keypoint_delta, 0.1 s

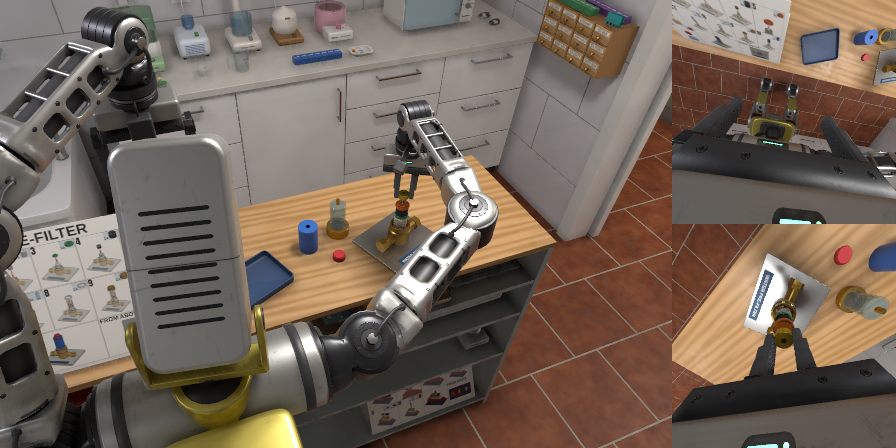R 169 762 922, 0 100 0, -99 0 14, 24. L -273 467 616, 0 100 0, 94 0 35, 110. Base. Camera 931, 1 68 73, 100 -1 0

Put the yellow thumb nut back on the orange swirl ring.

R500503501495500501506500499 L500500500 B500500500
